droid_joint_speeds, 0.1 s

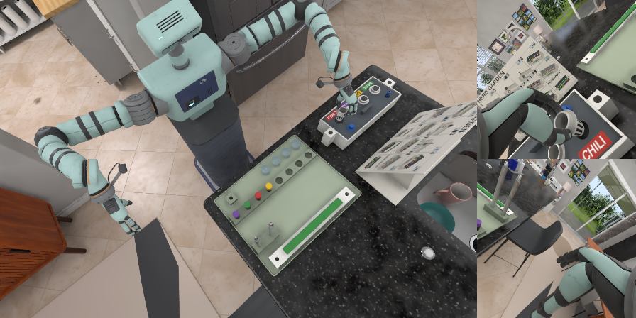R joints 113 116 -88 116 -113 85 -169, 415 -438 1190, 0 0 -100, 98 -18 1, 81, tips 13 -10 103, 18 89 104, 3 90 105. L joints 84 98 -81 104 99 -57 50, 514 421 1067, 0 -1 -100, -100 -5 0, 28, tips 13 -18 105, 20 -58 105, 5 -58 105. Torso joints 270. Base. Camera 795 -179 1904, -41 15 -90, 59 80 -13

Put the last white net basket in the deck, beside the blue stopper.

[0.00, 0.01, 0.01, 0.01, 0.00, 0.01, 0.00, 0.00, 0.000, 0.000, 0.000, 0.000, 0.000, 0.000, 0.000, 0.000, 0.000, -0.02, 0.01, -0.01, 0.01, -0.03, 0.03, 0.00, 0.84, 0.000, 0.000, 0.000, 0.000, 0.000, 0.000, 0.000, 0.000, 0.000, 0.000, 0.000, 0.000, 0.00]
